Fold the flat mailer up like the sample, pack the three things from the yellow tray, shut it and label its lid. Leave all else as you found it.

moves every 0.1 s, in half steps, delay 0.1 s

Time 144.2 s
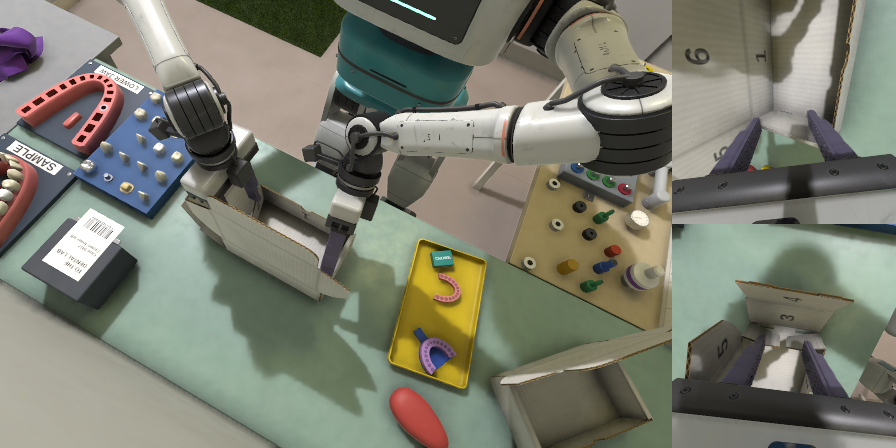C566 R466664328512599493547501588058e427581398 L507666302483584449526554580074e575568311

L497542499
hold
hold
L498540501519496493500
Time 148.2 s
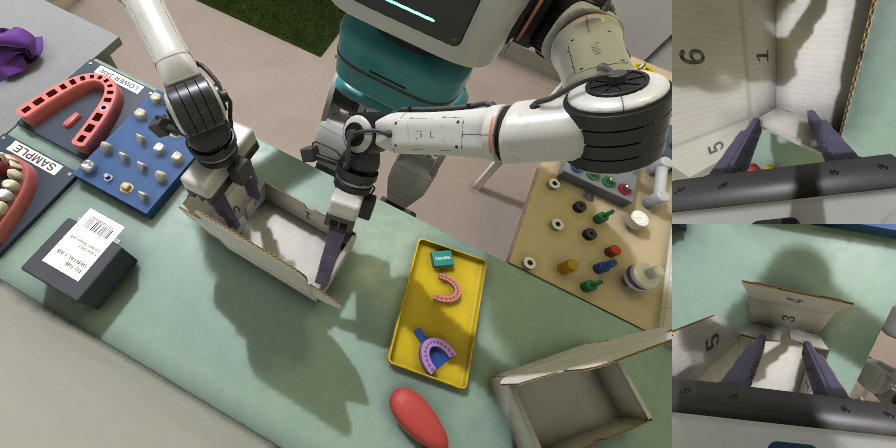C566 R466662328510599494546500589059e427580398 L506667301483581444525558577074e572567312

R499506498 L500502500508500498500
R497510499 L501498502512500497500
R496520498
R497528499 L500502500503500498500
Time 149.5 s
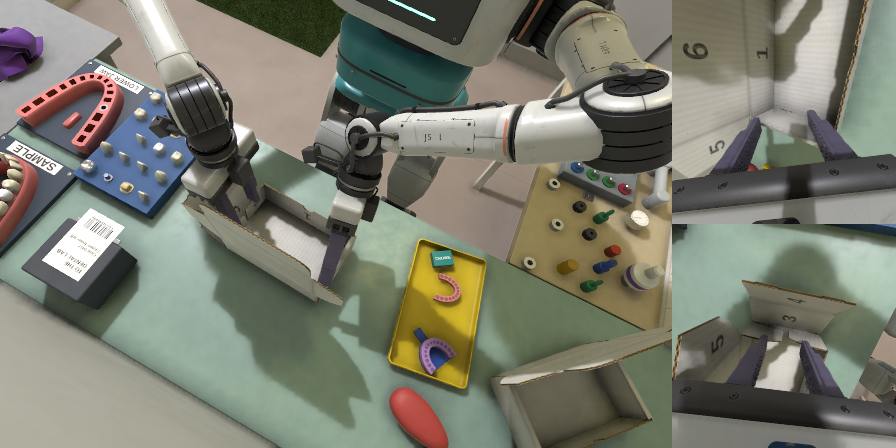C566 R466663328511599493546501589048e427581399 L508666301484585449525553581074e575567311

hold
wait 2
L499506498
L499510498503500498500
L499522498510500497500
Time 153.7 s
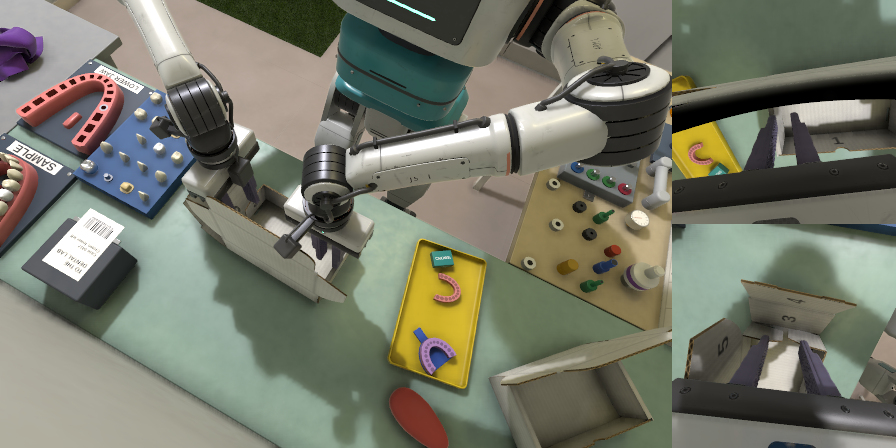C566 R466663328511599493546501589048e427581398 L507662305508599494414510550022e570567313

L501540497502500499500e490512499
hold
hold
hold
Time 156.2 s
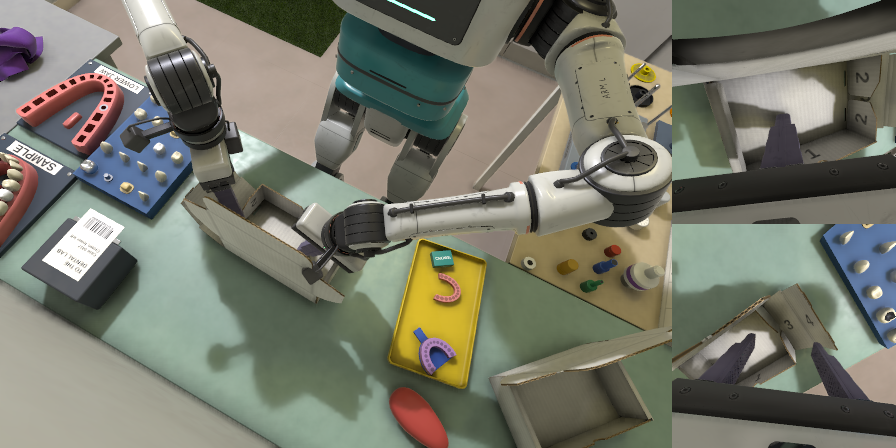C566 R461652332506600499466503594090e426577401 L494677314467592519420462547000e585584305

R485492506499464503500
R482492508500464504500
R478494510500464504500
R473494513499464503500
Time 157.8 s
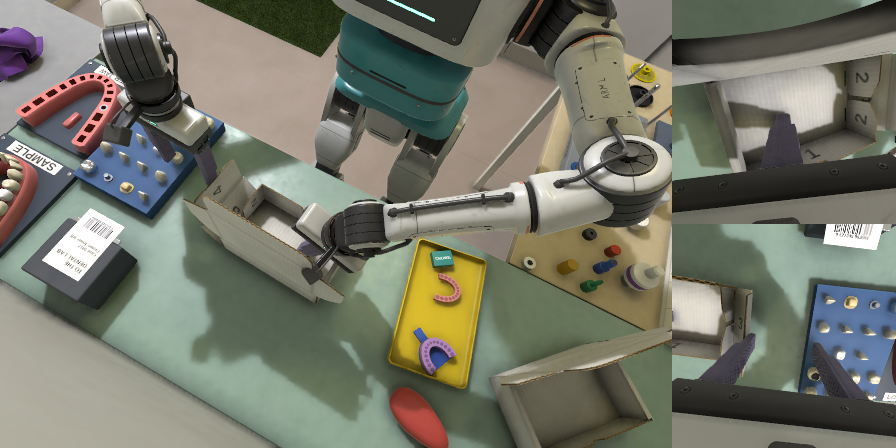C566 R444652343499600500414500550090e420578412 L494677314467592519420462547000e585584305

R556492465
R547502470
R547510470
R547518470
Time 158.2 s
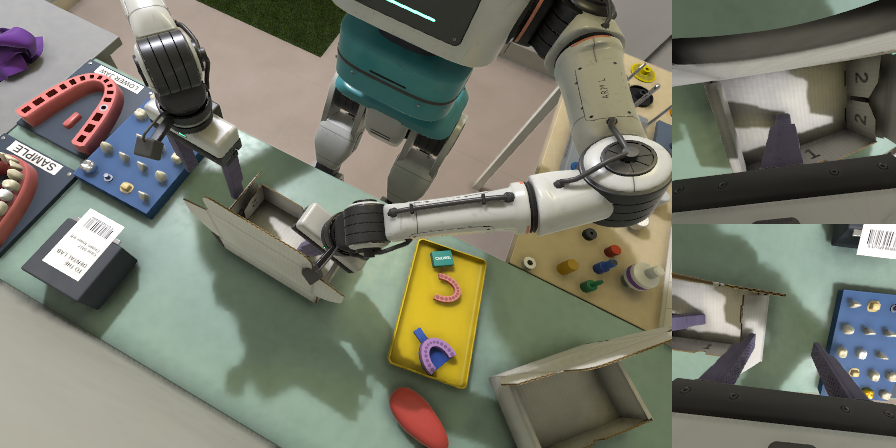C566 R456651336499600500414499550090e425577402 L494677314467592519420462547000e585584305

R542530473
R534542478499500498480
R523550484
R513556490
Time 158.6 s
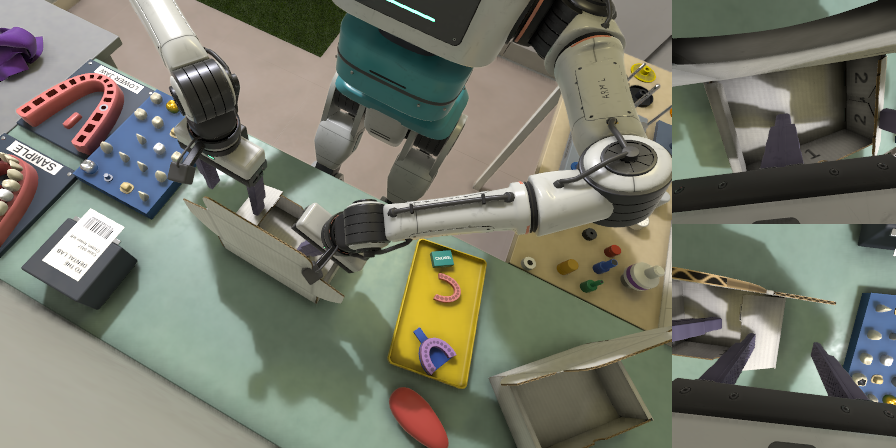C566 R465657331499600500414500550089e429581395 L494677314467592519420462547000e585584305

R508570493501500502500
R501578497505500504500
R497558499
R497534499501500502460
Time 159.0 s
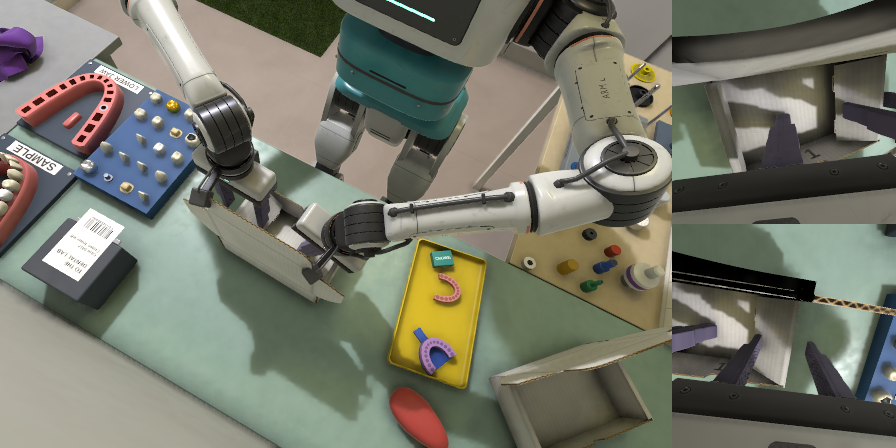C566 R466671330498600501414498550070e431587392 L494677314467592519420462547000e585584305

R496512500501500502460e504494495
R496500500501500502460e502490499
R493494500501500502477
R496494500
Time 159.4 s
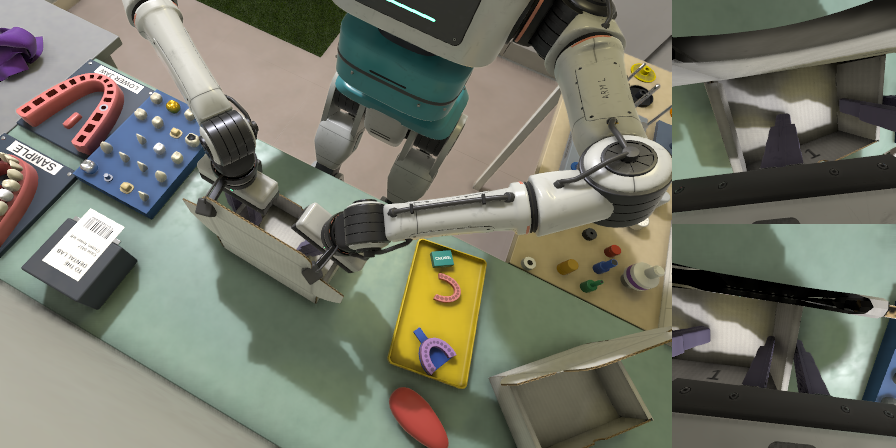C566 R466674330498600501414497551030e431587391 L494677314467592519421462547000e585584305

R495494499
R497498499
hold
hold
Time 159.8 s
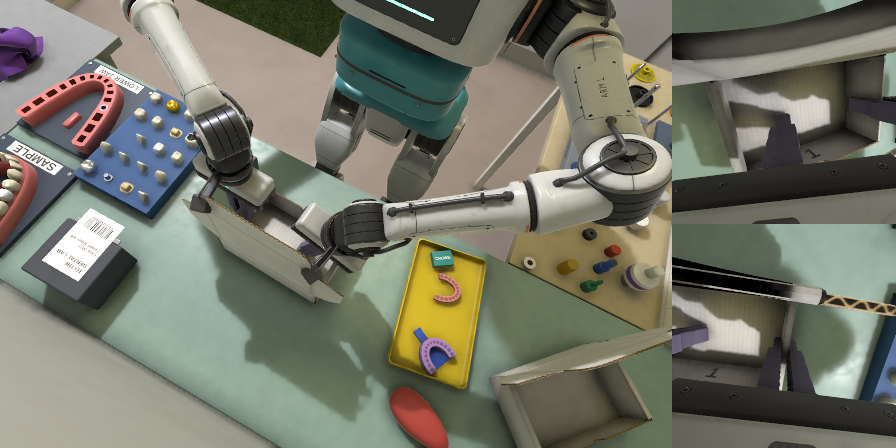C566 R465673330498600501414498551009e430587393 L494677314467592519420462547000e585584305

R504500495501498502497
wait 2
R499508498
R494516501
R494518501
R494518501502500503504
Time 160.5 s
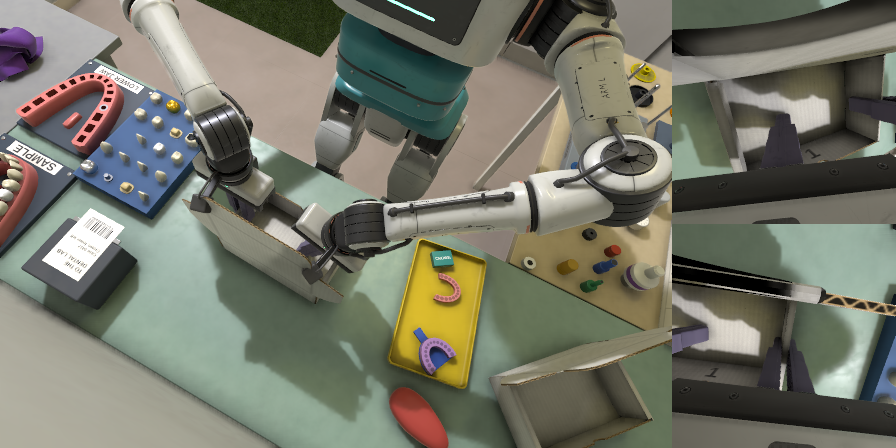C566 R465673330499600500414499550008e430587393 L494677314466592519421462547000e585584305

hold
hold
hold
hold
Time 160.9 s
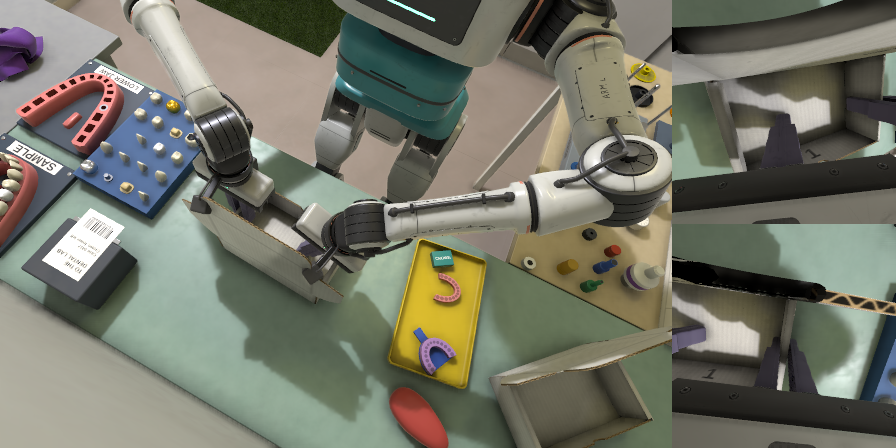C566 R465675330498600501414498550013e430588393 L494677314467592519420462547000e585584305

R496502500
hold
R497506499
R501512497500500500509
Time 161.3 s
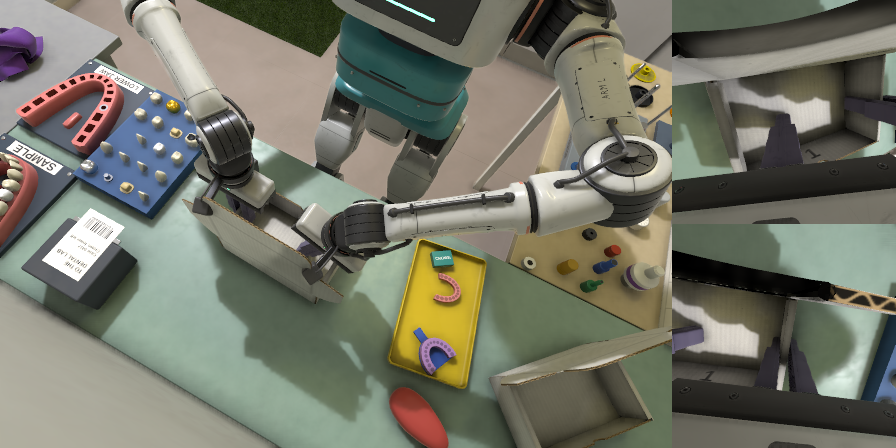C566 R465675330498600501414498550013e430588392 L494677314466592519420462547000e585584305

R502510496
hold
hold
hold
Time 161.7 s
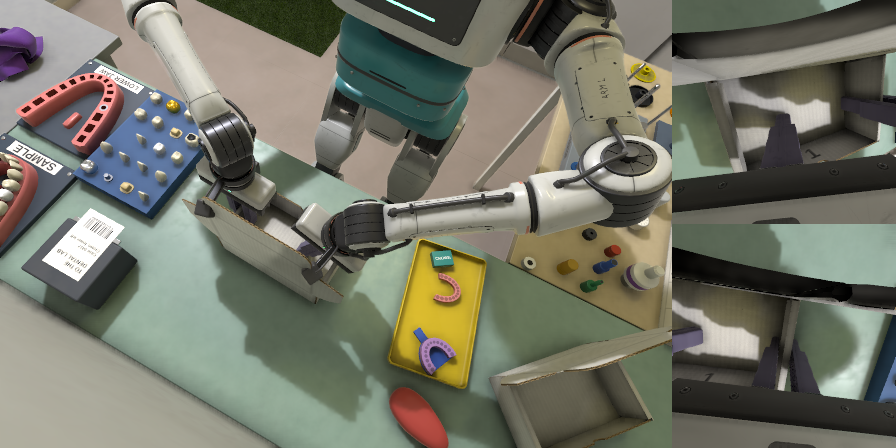C566 R465676330498600501414498550022e430588392 L494677314467592519420462547000e585584305

hold
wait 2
R499468498
R497434499
R497420499
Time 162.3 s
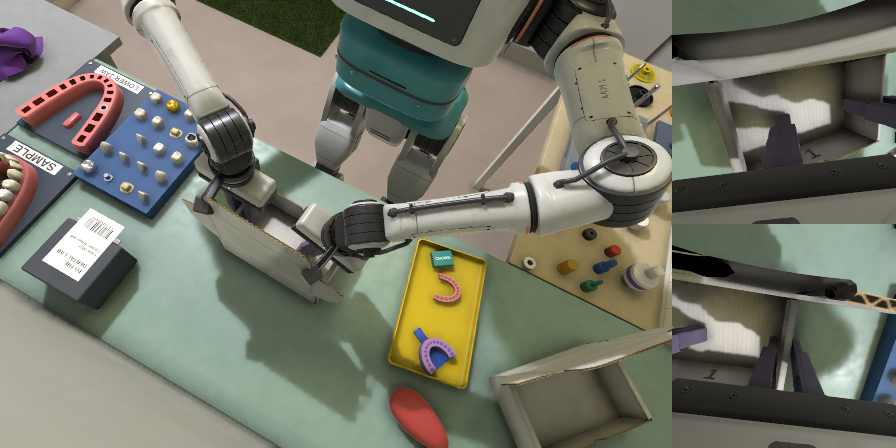C566 R465669330498600500414498550022e430585393 L494677314467592519420462547000e585584305

R501428497503500501500
R515462489507500508500
R528502484508500514500
R520524486506500510500
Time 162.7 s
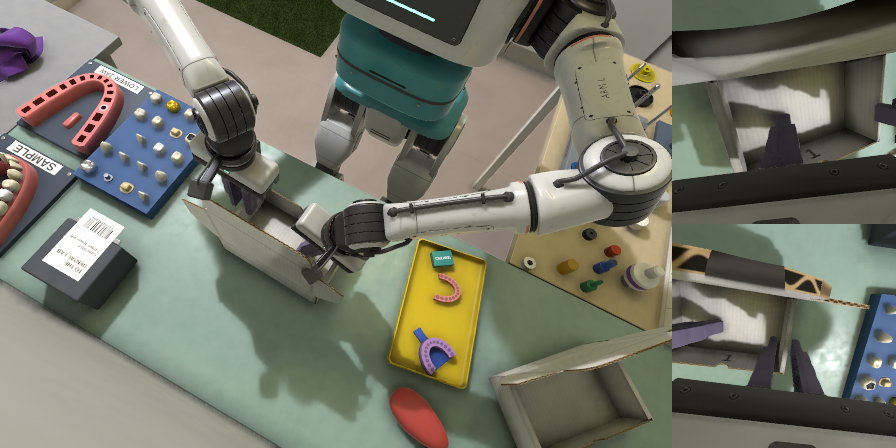C566 R468660329492600504414491550022e434580389 L494677314467592519420462547000e585584305

R506530494
R499532498
R497538499
R497538499
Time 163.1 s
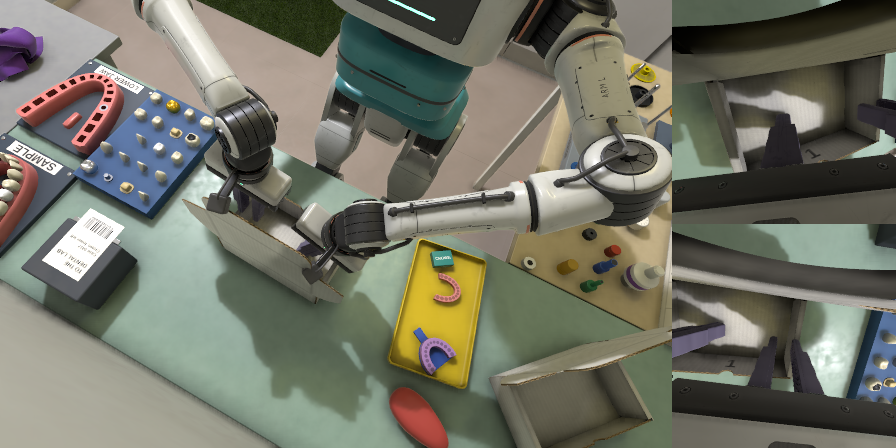C566 R469663328490599505414489550022e436581386 L494677314466592519421462547000e585584305

hold
hold
R496498500497500490500 L504484502500498493500
R490462503492500482500e466482541 L504446502498496489500e493450508
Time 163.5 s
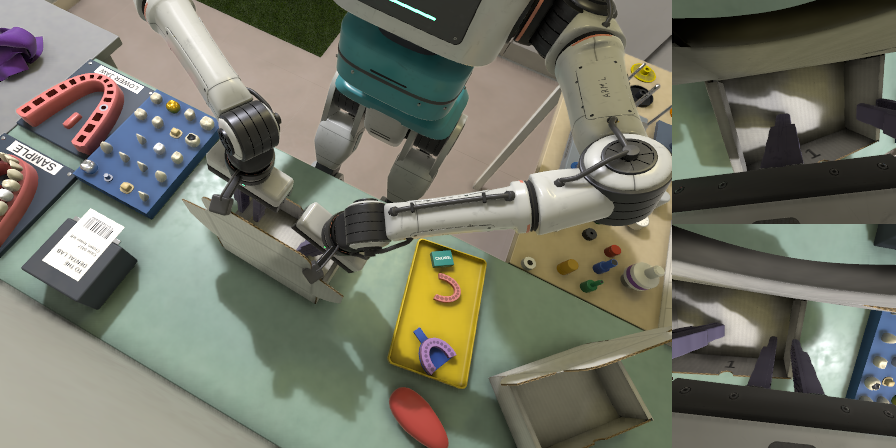C566 R469662328491599505414489550022e436581387 L495676314468593519420463547000e585583305

R470434515487500478500 L500406500496494489500e494430513
R448426535486500476478 L507394500496494489500e499432514
R429444546487500478500 L537422492496492489500e520442511
R420464549491500480500 L569458483495492487530
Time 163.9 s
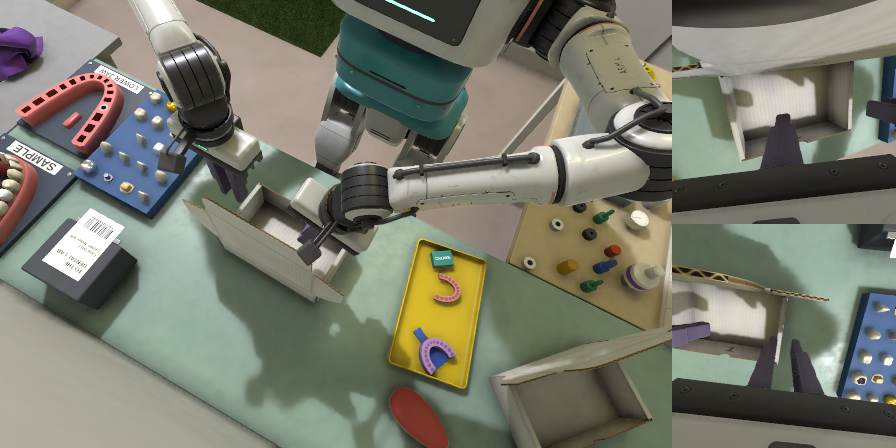C566 R459649334507600495414509550022e423578406 L498657314475596514415471543000e586569308

R423470547492500482500 L593488476495492487500
R434474541492500486500 L605510474496492489500
R459488526496500493500 L607520473496494489500e572494504
R486498508 L607522473497494488500
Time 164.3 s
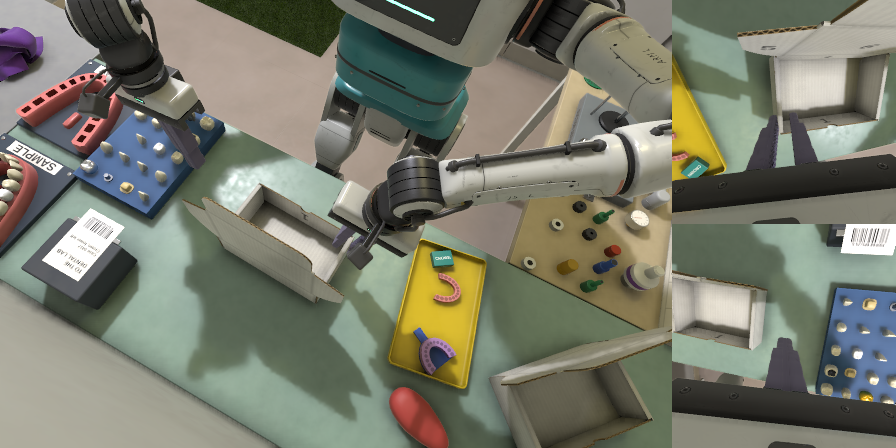C566 R445643343518598489415521549000e416580424 L519657308482598508410480539030e602566308

L607520473497494488500e579520505
L607520473496494489500e583528507
L608522474496492489500e581534513
L608522474496492489500e580534518
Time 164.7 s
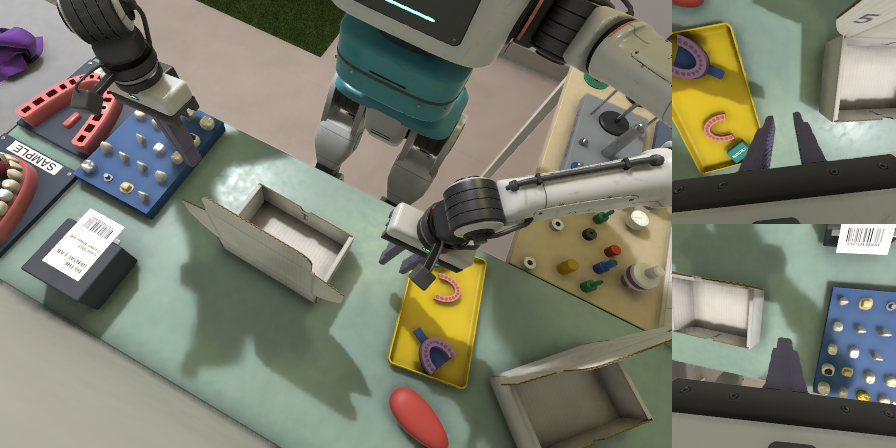C566 R445644343518598489415521549000e417580423 L543661302489599505407488535030e620571310

L607520473495494487500e578538522
L605518474495494487500
L597518476496494489500
L585516479497494490500e556532528
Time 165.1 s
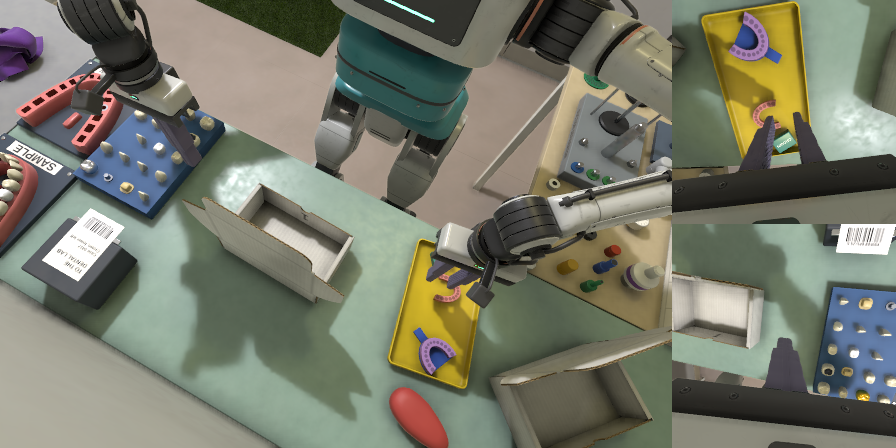C566 R445644343518598489415521549000e417580423 L565665296497600501405497531030e637578316

L550510487e530526515
L519506496
hold
hold
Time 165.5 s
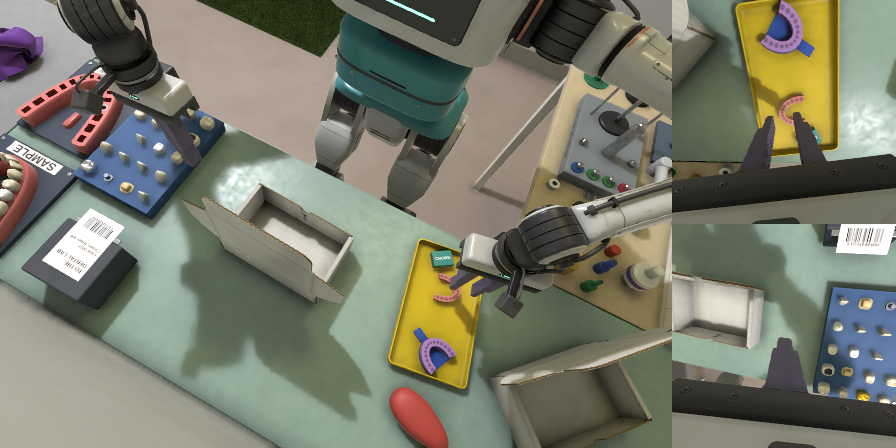C566 R445644343518598489415521549000e417580423 L572667295500600500404499529030e641581318

hold
hold
L500498500
hold
hold
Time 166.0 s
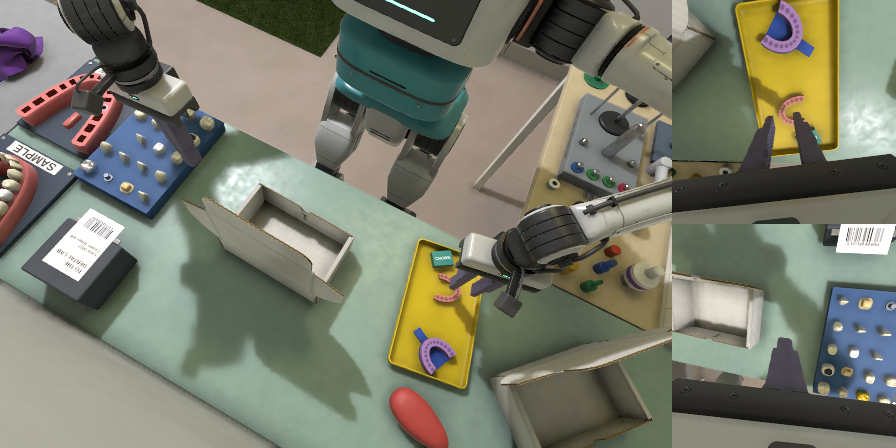C566 R445644343518598489415520549000e417580423 L572667295500600500404500529030e641581318

hold
L500516500500498500500
L500532500
L500538500499498498500
L501536502
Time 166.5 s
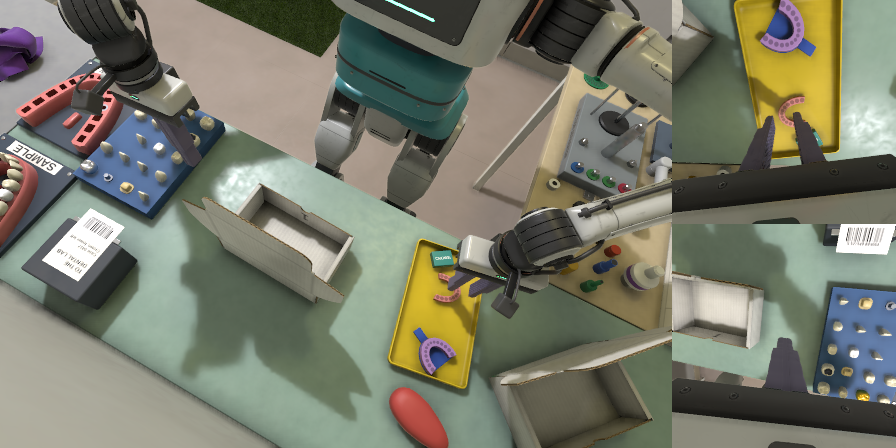C566 R445644343518598489415520549000e417580423 L572671295500600500404500528030e640583317

L500530500
L500522500
L500512500
hold
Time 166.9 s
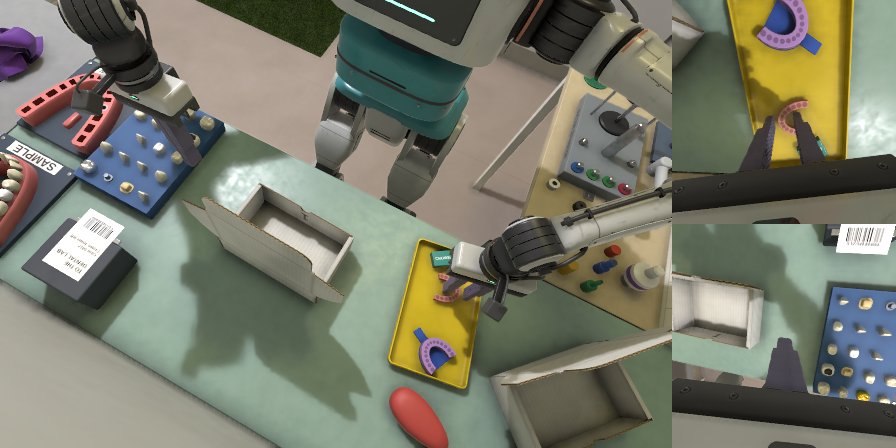C566 R445644343518598489415520549000e417580423 L572677295501600500404501528030e639584316

hold
L500500500500500500497
L500500500500500500496
hold
L500500500500500500497
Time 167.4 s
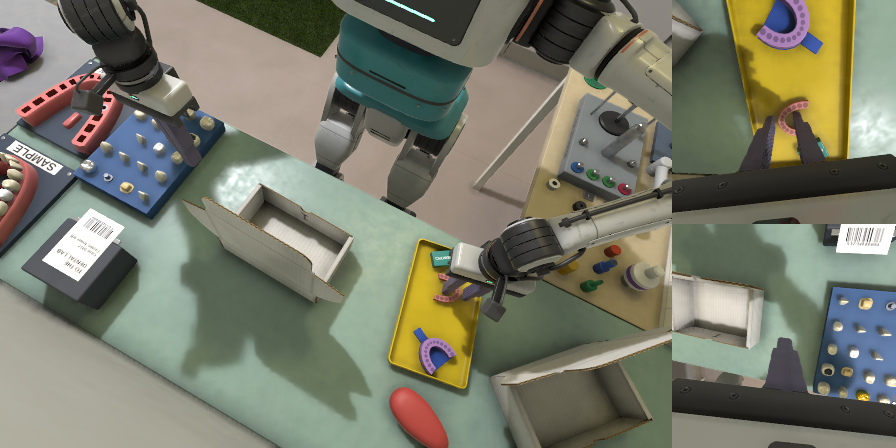C566 R445644343518598489415521549000e417580423 L572677295501600500404501528026e639584316

hold
L500500500500500500497
hold
L500500500500500500497
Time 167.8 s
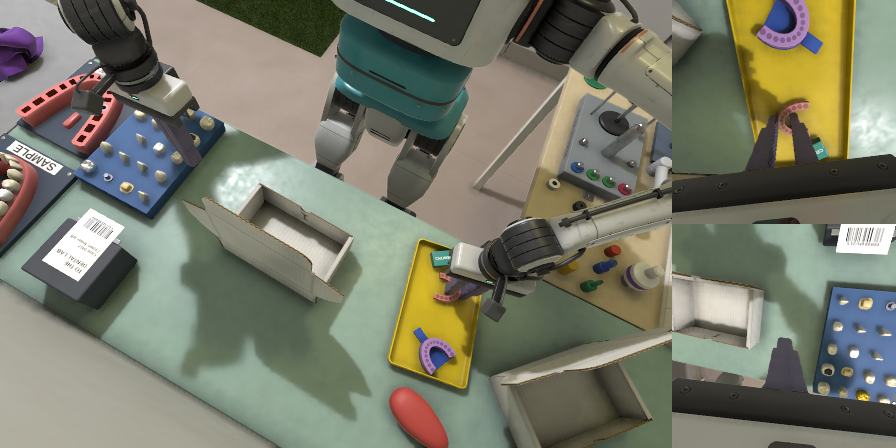C566 R445644343518598489415521549000e417580423 L572677295501600500404501528020e639584316

hold
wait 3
L500478500
L500456500
L500444500
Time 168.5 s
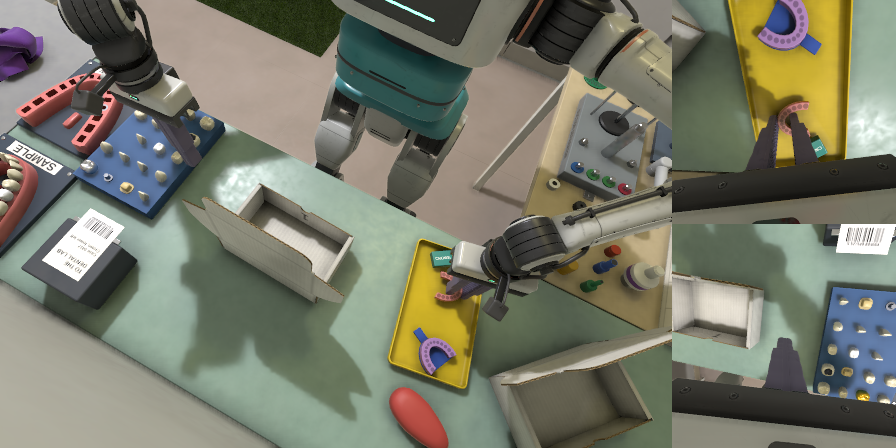C566 R445644343518598489415521549000e417580423 L572672295500600500404500528019e640583317

L500442500
L500462500
hold
hold
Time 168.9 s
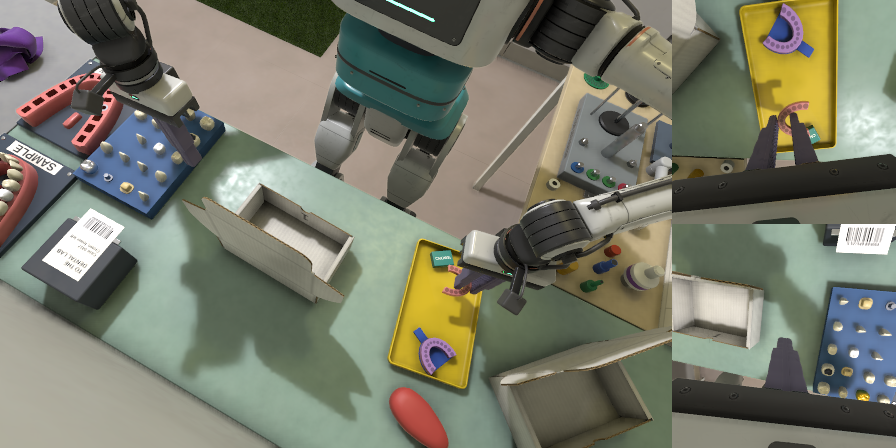C566 R445644343518598489415521549000e417580423 L572664295500600500404500528019e641582318

hold
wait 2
L502502499
hold
hold
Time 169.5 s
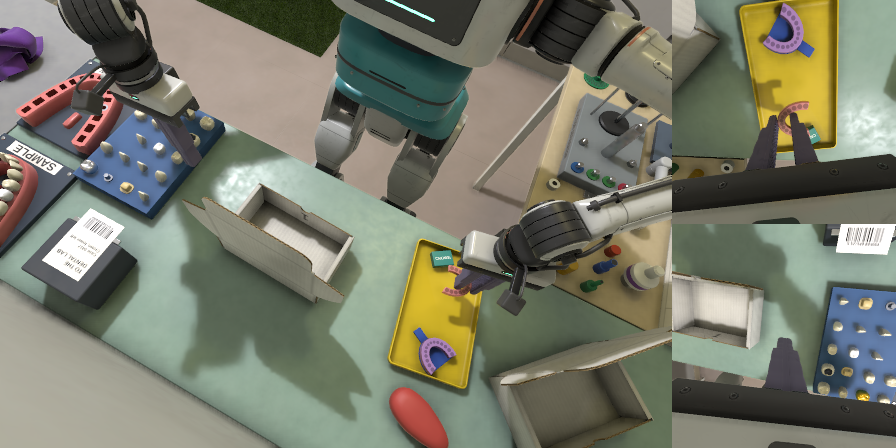C566 R445644343518598489415520549000e417580423 L572665295501600500404501528019e641582318

hold
L465490507500502500500e472482484
L429478513500506500500e442468469
L410472516500508500500
L404472519501508502500
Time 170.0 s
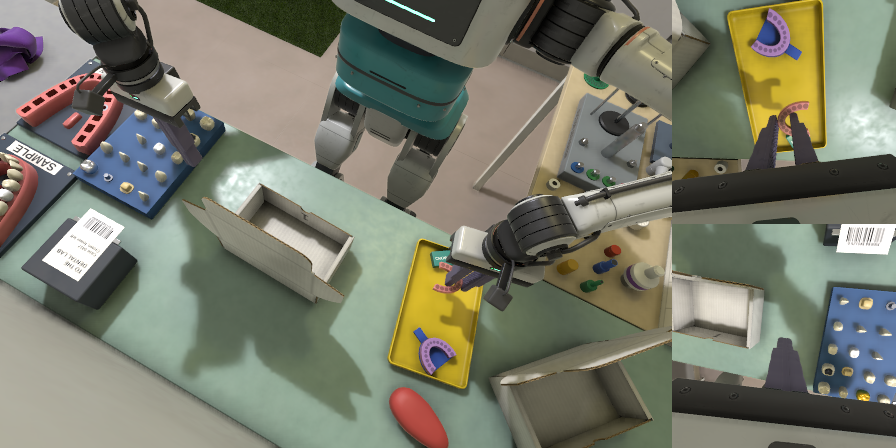C566 R445644343518598489415520549000e417580423 L562662296501600500405501531019e631577313

L403474520501508502500
L400476519500508500500
R500500500 L398478520500508500500e406476481
L398480520499508503500e407480487
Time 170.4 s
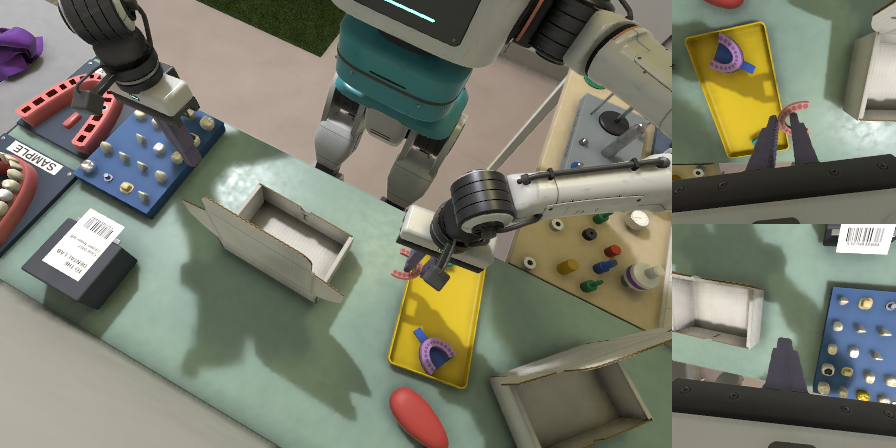C566 R445644343517598489415520549000e417580423 L541656301501600500407501536019e611572307

L401482521499508503500e408486493
L401486521501508502500e406494497
L397492523501510502500e404498502
L398494524498510501500
